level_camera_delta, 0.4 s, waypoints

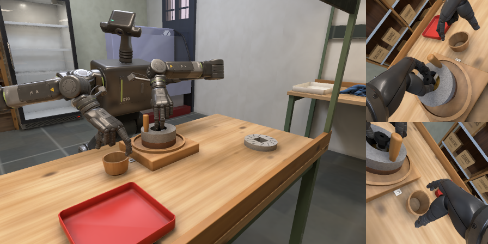R -223 309 660, 0 100 0, 95 0 -32, 96, tips 15 -12 123, 24 104 125, 6 105 125, -10 41 61, -22 40 56. L -93 278 821, 0 100 0, -28 0 96, 26, tips 15 -26 125, 24 -66 126, 6 -68 126, -10 -40 66, -21 -39 59. Base. Camera 394, 0 31 95, 100 -1 0

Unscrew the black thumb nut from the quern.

R483488484t500501500i500501500m500500500r500498504l500500502 L500500501500476500482t502473491i498516495m500513494r500499498l500500498 B500500500
